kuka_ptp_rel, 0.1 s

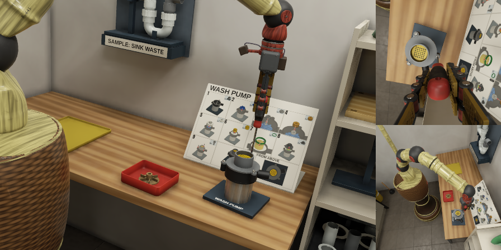R joints 46 38 19 59 0 64 35, 547 -531 296, 0 1 -100, 99 16 0, 30. Torso joints 309. Base. Camera -635 -738 666, 88 32 -36, 38 -92 11

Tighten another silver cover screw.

PTP_REL {A1 0.06, A2 0.02, A3 -0.01, A4 -0.02, A5 0.02, A6 0.00, A7 12.54}
GRIP(21.2)
